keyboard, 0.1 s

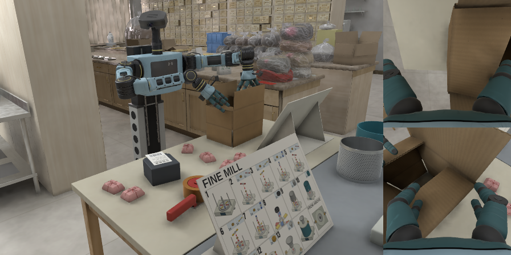R 150 389 1469, 76 64 -2, -3 1 -100, 99, tips 19 -58 131, 19 57 132, -19 58 131, -19 -59 130. L 310 386 1662, 7 99 -8, -71 -1 -70, 112, tips 19 95 113, 19 -95 113, -19 -94 113, -19 90 117. Base. Camera 1396, -1 33 95, 100 3 0

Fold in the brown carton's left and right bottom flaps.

L> a8 r8 s20 k1 l1
